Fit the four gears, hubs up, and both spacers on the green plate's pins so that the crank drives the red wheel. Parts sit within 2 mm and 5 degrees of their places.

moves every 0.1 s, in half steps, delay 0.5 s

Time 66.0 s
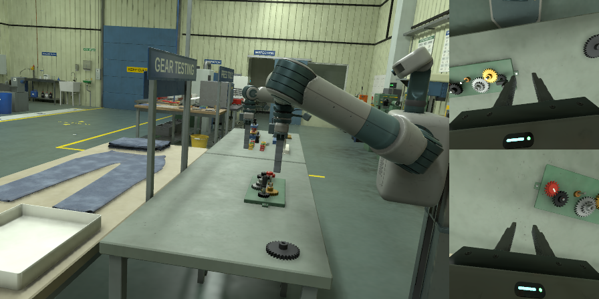C511 R535583683500600500492500400044e619522696 L555581558500600500483500401044e545501474

L496540376e551554378
L497542378e556558385
L497542378e564558386
L497544378e571560392
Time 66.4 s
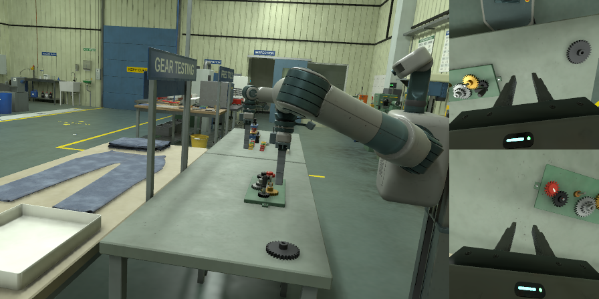C511 R535583683500600500492500400044e619522696 L554587537500600501483501401044e550508453

L497544378e579562393
L499546377e585562398
L499544381
L498540390
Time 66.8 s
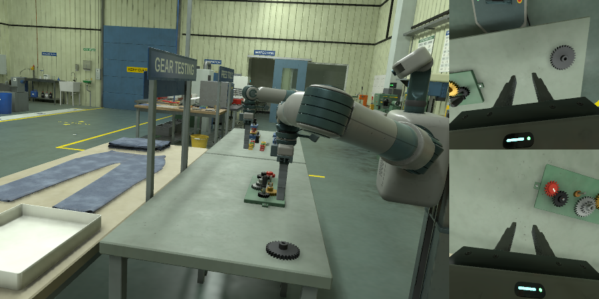C511 R535583682500600500492500400044e619522696 L553594518500600501483501401044e559517433

L498532406
L498526428
L500518450
L500512468
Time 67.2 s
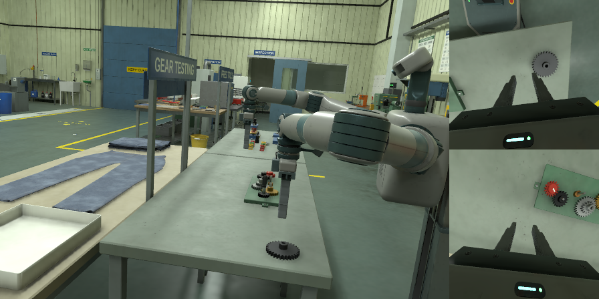C511 R535583682500600500492500400044e619522695 L552601499500600501483501401044e573527416

L502508480
hold
hold
hold
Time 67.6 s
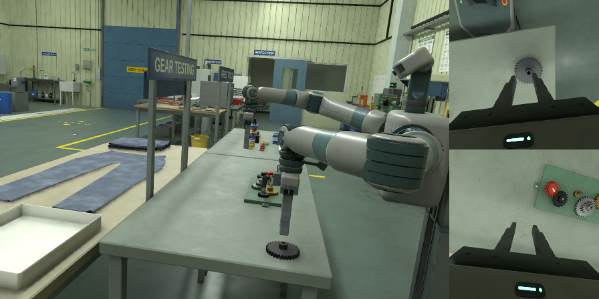C511 R535583682500600500492500400044e619522695 L551606486500600500483501401044e584534407

L502498500500502500500
hold
hold
hold
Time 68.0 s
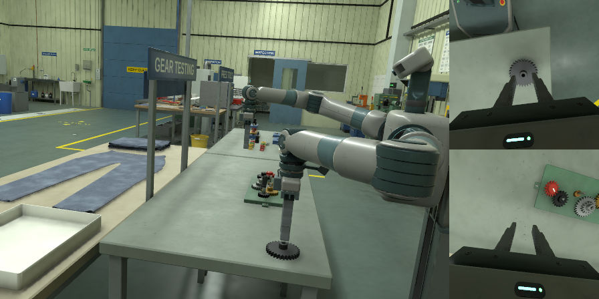C511 R535583682500600500492500400044e619522695 L551607483500600500483500401044e586536405

L502512500
L500526500
L502538502
L502540502
L502536502500500502500
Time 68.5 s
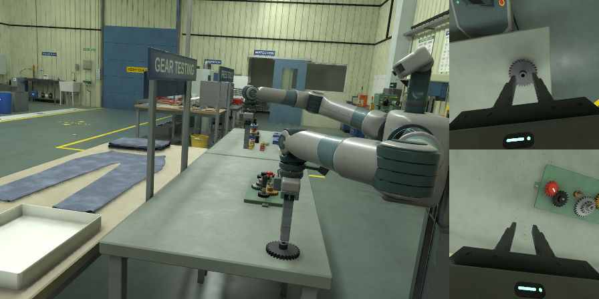C511 R535583682500600500492500400044e619522695 L551607483500600500482500402044e586536405

L502530502
hold
hold
L502502500
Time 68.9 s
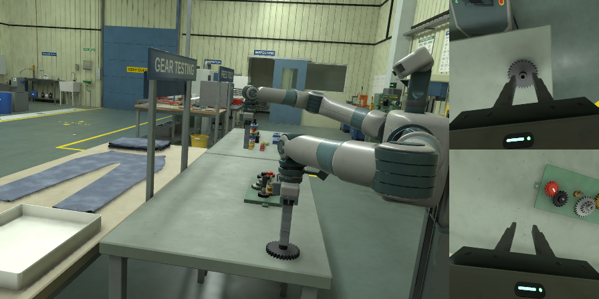C511 R535583682500600500492500400044e619522695 L551612483500600500482500402044e585537406

hold
hold
hold
hold
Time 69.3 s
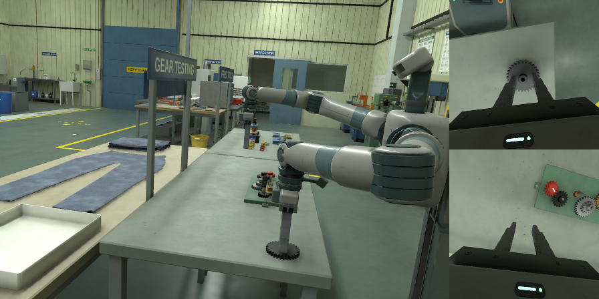C511 R535583682500600500492500400044e619522695 L551616483500600500482500402044e585538406

hold
L502498504
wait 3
L502498502
hold
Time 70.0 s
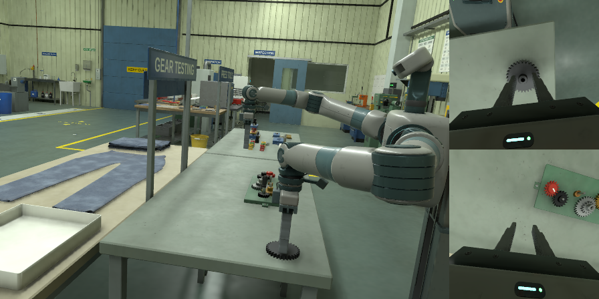C511 R535583682500600500492500400044e619522695 L551616483500600500482500402044e585538406

hold
L502498500500500500460
L502498500500500500460
L502498500500500500461
hold
L502494500
L502486502
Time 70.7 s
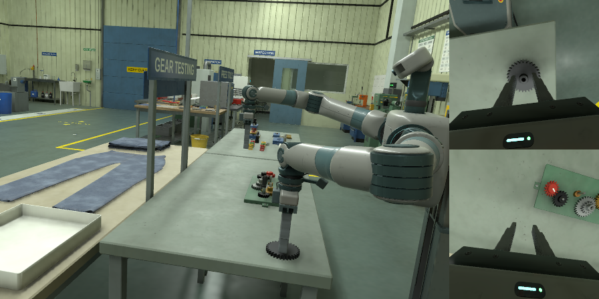C511 R535583682500600500492500400044e619522695 L551616484500600500482500402044e585538406

L503470506
L504448518
R504498502 L504430540e465460528
L508414572e437444551
L509412598e416432574
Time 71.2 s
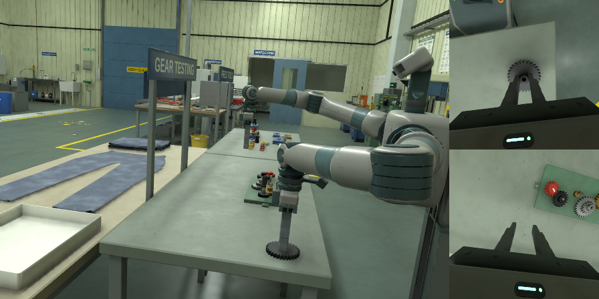C511 R534583682500600500492500400044e619522695 L551616484500600500482500402025e585538406

L511420614500502500500e405430591
L511434619e406430599
L511444621500502500500e409432607
L513452621e414436614
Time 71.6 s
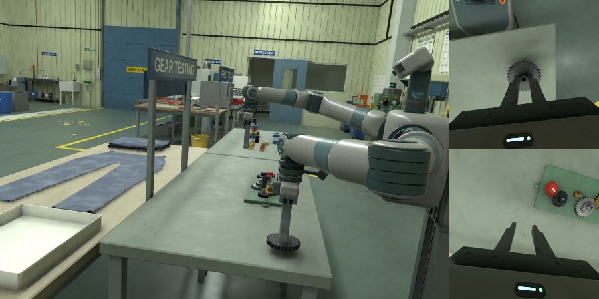C511 R535583682500600500492500400044e619522695 L552607488500600500482500402025e581533409

L513456621e421440619
L511460621502502500500e429446623
L511462621e437448624
L512464623502502500500e443452625
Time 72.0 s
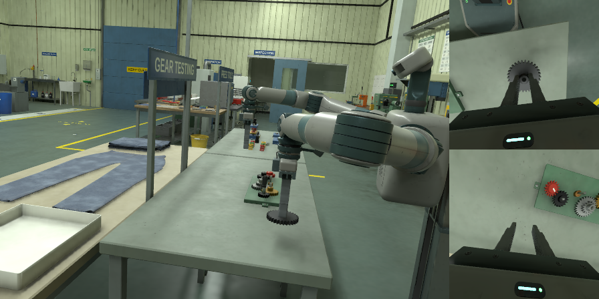C511 R534583682500600500492500400044e619522696 L553597507500600500481500402025e566522423

L512466623e450454628
L512468625500502502500e454460632
L512470625500502502500e461464635
L514472627e467470636
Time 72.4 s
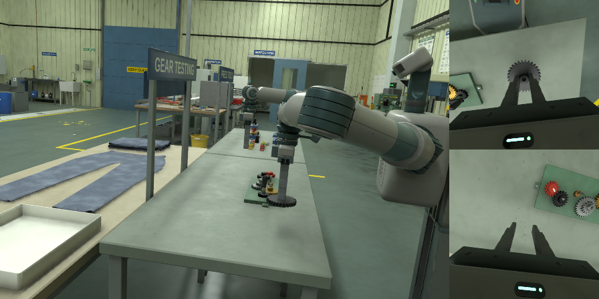C511 R535583682500600500492500400044e619522696 L554591526500600500481500402025e555513442

L512474631502504500500e473476636
L513476633e481478639
L513478635e487482640
L513478637e491488642
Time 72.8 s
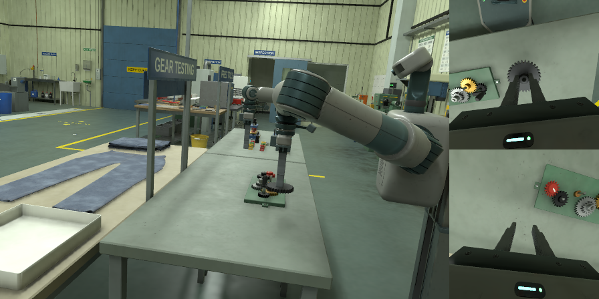C511 R535583683500600500492500400044e619522696 L555587543500600499480499402025e549507457

L513480639502502502500e498492643
L513484639e504496642
L513490639e510502642
L511494638502502500500e515508637
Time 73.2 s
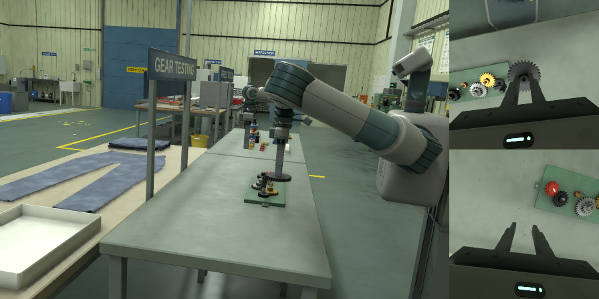C511 R535584683500600500492500400044e619522696 L557583566500600499478499402025e543501484

L510498632e519514633
L510502626502502500500e522518626
L509508622e525522620
L509518618502502502500
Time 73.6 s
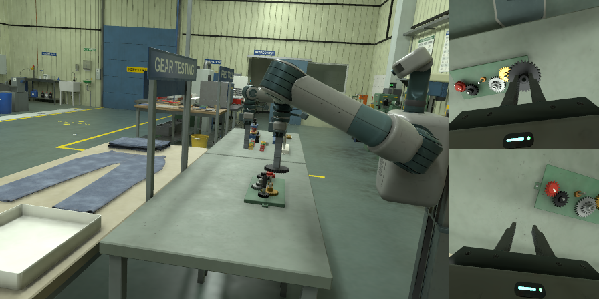C511 R535583683500600500492500400044e619522696 L559581589500600499478499403025e544500506

L509528614
L509542604500502502500
L508556588
L505562564
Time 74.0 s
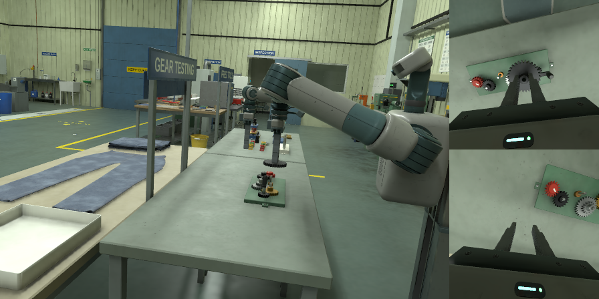C511 R535583683500600500492500400044e619522696 L560582610501600499477500403025e547502527

L502558538
L500544518
L500530504
L500518500
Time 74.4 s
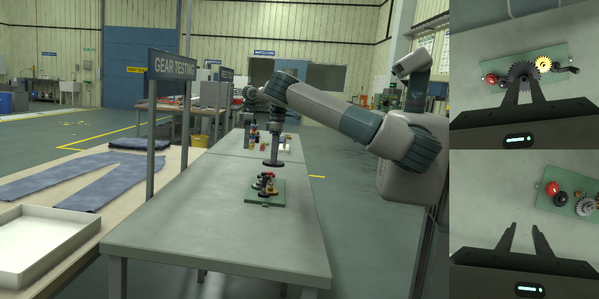C511 R535584683500600500492500400044e619522696 L562588627500600499476499403025e552508544

hold
hold
hold
hold
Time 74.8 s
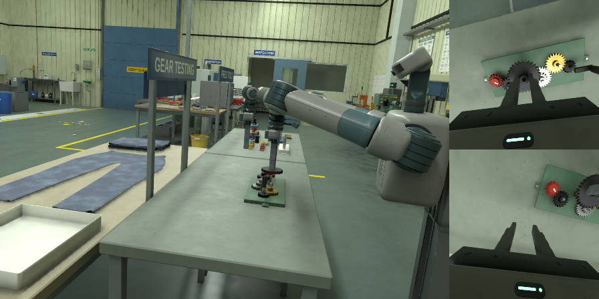C511 R535584683500600500492500400044e619522696 L562597633500600499476499403025e553514549

hold
hold
hold
L501494494
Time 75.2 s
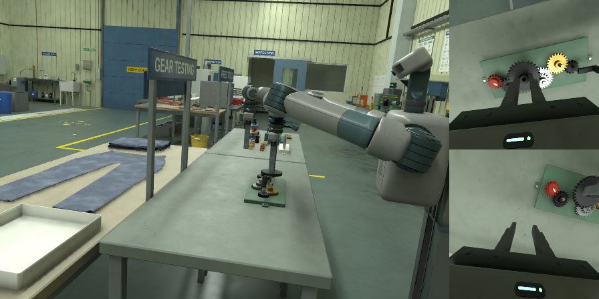C511 R535584683500600500492500400044e619522696 L562599633500600499476499403025e552515550

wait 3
L502494496
hold
hold
L502500496
L502506496502502500500
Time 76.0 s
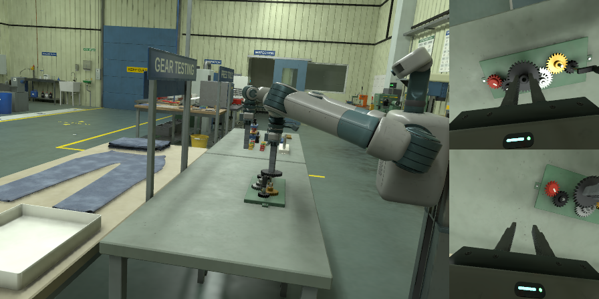C511 R535584683500600500492500400044e619522696 L562599632500600499476499403025e552515549

L504512498
L502518498
L502522498500500500500
L502526496
L502524496
L502522496
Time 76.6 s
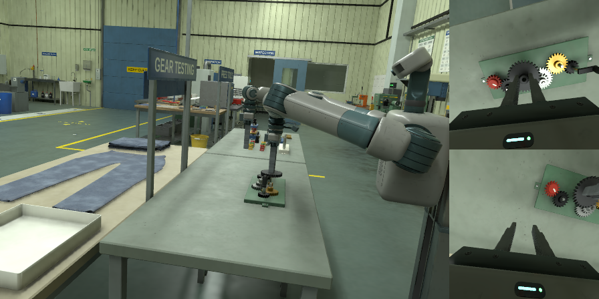C511 R535584683500600500492500400044e619522696 L562600632500600500475500403025e552516549

L502516498
L502514498
L502510498
L504508498
